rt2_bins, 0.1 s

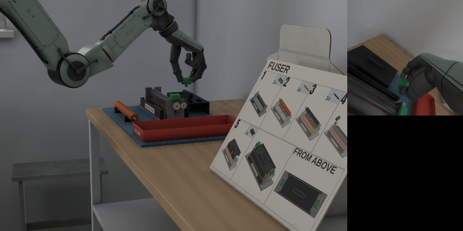R 717 125 148, 0 0 -100, 100 -9 0, 23, tips 20 35 148, 31 78 150, 8 78 150, -13 52 67. Base. Camera -44 -1432 411, 41 89 -22, 91 -42 1

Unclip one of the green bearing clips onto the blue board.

0 131 111 122 128 128 128 236 128 128 128 128 128 128 128 128 128 128 128 128 128 128 128
